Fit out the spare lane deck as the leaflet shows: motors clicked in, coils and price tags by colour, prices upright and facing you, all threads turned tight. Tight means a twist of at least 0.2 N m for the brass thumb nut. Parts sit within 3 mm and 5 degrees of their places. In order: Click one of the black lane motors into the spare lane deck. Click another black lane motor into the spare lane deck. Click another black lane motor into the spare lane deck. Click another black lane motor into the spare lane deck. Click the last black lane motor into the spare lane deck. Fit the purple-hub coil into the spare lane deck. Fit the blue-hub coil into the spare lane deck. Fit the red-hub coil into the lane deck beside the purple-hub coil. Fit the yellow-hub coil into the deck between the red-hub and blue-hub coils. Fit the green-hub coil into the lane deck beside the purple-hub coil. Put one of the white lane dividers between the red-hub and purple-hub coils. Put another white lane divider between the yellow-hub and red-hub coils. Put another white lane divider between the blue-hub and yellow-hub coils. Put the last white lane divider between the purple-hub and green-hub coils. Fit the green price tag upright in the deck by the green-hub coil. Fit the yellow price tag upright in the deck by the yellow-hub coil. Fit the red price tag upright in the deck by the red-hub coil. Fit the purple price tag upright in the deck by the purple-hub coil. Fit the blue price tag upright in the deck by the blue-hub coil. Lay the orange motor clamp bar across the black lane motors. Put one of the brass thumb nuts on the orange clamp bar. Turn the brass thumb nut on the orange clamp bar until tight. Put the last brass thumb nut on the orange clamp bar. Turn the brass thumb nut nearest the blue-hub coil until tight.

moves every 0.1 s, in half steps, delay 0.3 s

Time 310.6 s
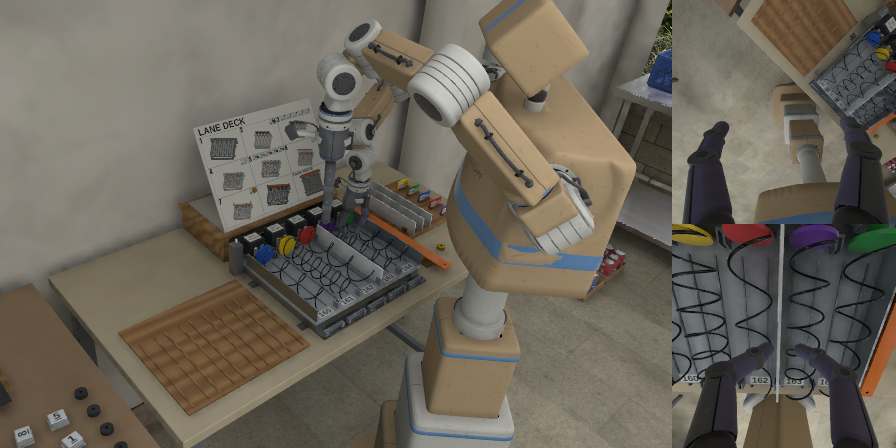C533 R532740620500600502573499568022t500480646i500519646e556641657 L506649507500600500503500600126t500575646i500426647e545575467

R552502619
R555504617498500501500
R558506614
R561518612
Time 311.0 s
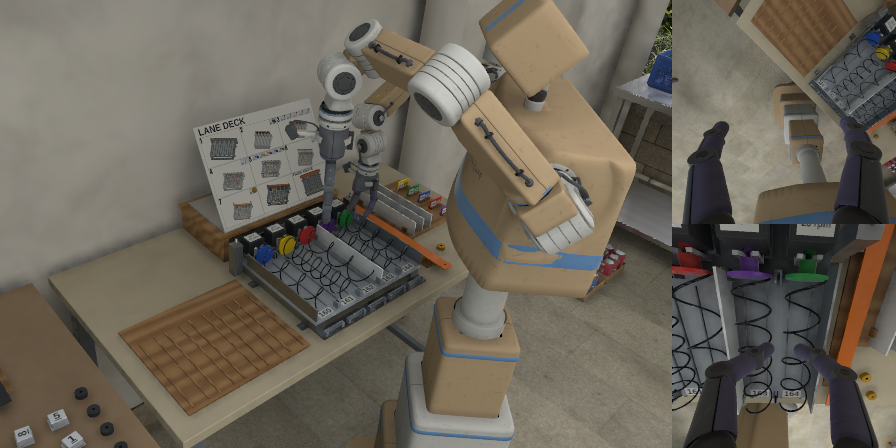C533 R539740642500600501573499568022t500480646i500519646e575637670 L506649508500600500503500600126t500575646i500426647e545575467

R563532608
R562540604500500500500
R561540595
R545536569
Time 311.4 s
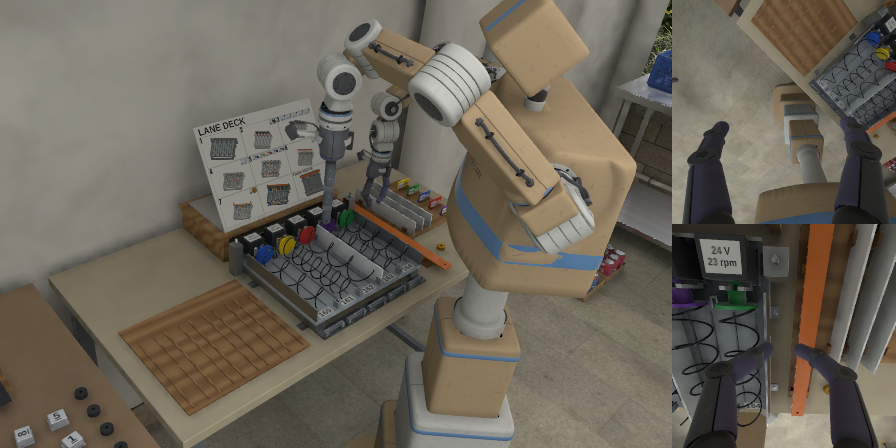C533 R551744665500600500573500568022t500480646i500519646e590634674 L506649508500600500503500600126t500575646i500426647e545575467

R531532544
R513518517
R505504504
hold
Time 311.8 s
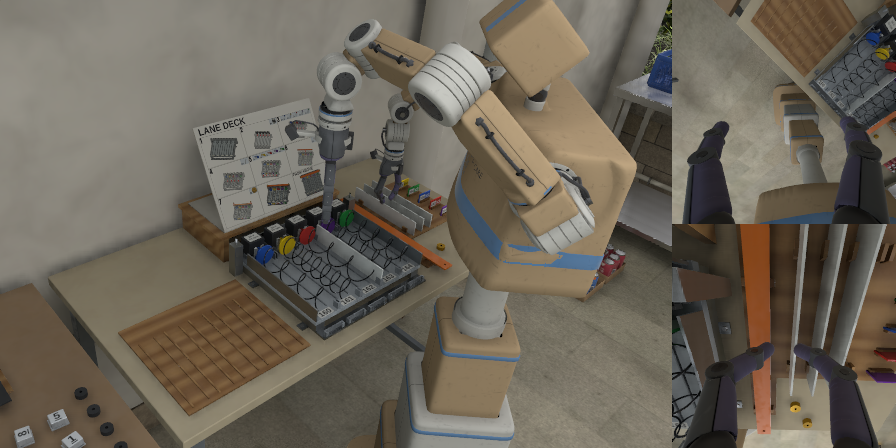C533 R562753683500600500573500568022t500480646i500519646e592636674 L506649508500600500503500600126t500575646i500426647e545575467

hold
R503512498t500504500i500496500e484506495
R503526498e474518492
R503528498i500496500e475520491
